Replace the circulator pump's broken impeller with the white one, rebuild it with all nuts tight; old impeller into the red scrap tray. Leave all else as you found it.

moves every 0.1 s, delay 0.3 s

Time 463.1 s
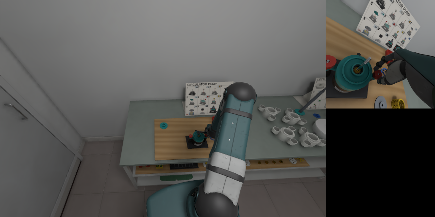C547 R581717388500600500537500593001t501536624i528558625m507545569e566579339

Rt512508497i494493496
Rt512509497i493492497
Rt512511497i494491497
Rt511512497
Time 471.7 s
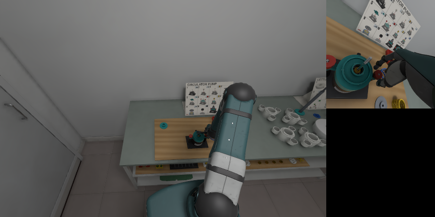C547 R581718388500600500537500593007t500531624i531562626m506545576e566580340

Rt514510498
Rt514511497i494489495
Rt514513496i493488494
Rt514514495i493488494
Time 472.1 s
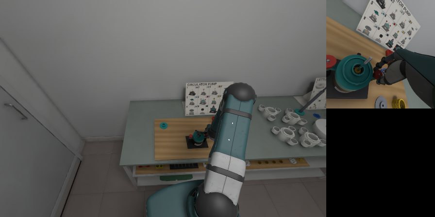C547 R581718388500600500537500593003t503533625i528557626m506545576e566580340

Rt513516495i493487494
Rt512517494
Ri496484495
Rt508519493
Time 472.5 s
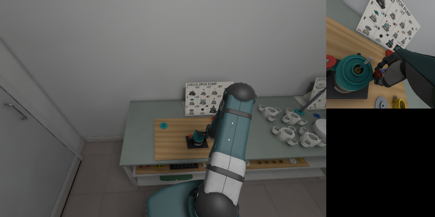C547 R581718388500600500537500593008t510530625i523561626m506545576e566580340

Rt501500499i497501500
Rt499496499i499504499
Rt497495500i499505500
Rt494497500i503503500
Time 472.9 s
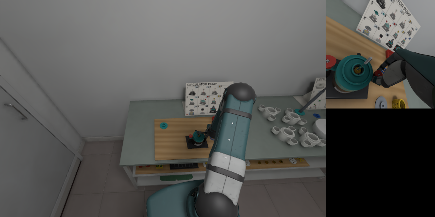C547 R581718388500600500537500593009t519530625i515563626m506545576e566580340

Rt489500500i510500500
Rt485505500i515495500
Rt486508500i514493500
Rt493509500i506492499
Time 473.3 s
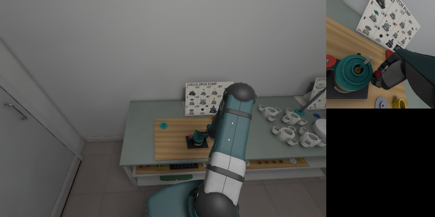C547 R581718388500600500537500593016t515525624i516568626m506545576e566580340

Rt503512499i497488497
Rt511515498i492484495
Rt515511499i493487496
hold
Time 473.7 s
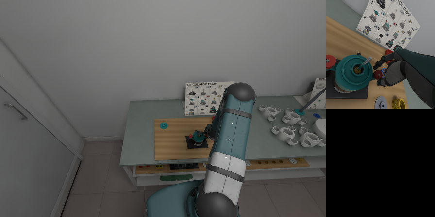C547 R581718388500600500537500593005t500533624i531560626m506545576e566580340

Rt514511498i493489496
R500500500t513512497i493488495
Rt513513495i493488494
Rt513515494i494487494
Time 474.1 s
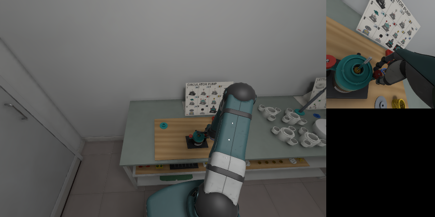C547 R581718388500600500537500593003t504533625i528558626m506545576e566580340

Rt512516494i494486494
Rt511517494
Rt509518494
Rt502500499i497501500
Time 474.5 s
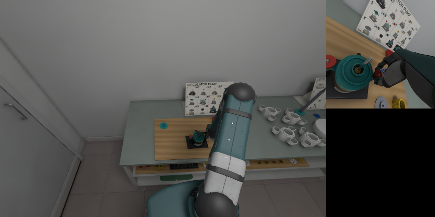C547 R581718388500600500537500593009t511530625i522562626m506545576e566580340

Rt500498500i497503500
Rt500495500i498505500
Rt498497500i501503500
Rt492498500i507501500
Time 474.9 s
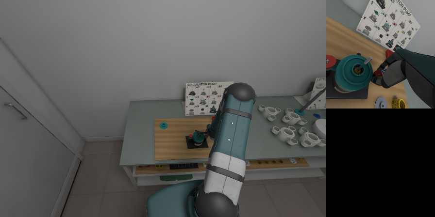C547 R581718388500600500537500593011t517528624i516564626m506545576e566580340

Rt486503500i513497500
Rt484507500i515493500
Rt490509500i510492500
Rt500511499i501490498
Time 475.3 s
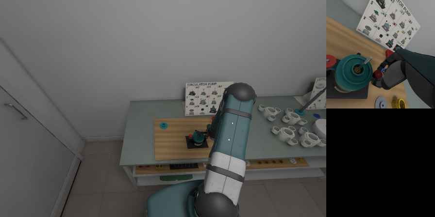C547 R581718388500600500537500593016t512525625i519568626m506545576e566580340

Rt509515498i493486496
Rt512516497i491484494
Rt514510499i493488496
Rt514510498
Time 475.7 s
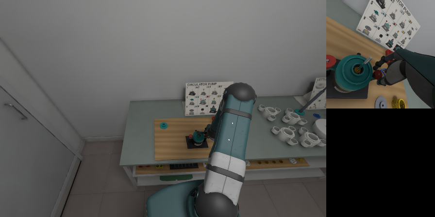C547 R581718388500600500537500593002t501534624i530558625m506545576e566580340

Ri494488495
Rt514512496i494487494
Rt514514495i493487494
hold
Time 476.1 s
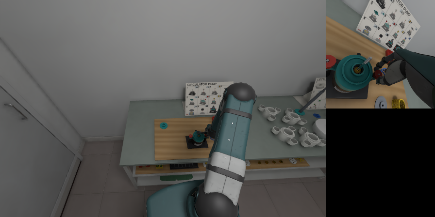C547 R581718388500600500537500593004t504533625i527559626m506545576e566580340

Rt513516494i494485494
Rt512518494
hold
Rt503499500i498501500
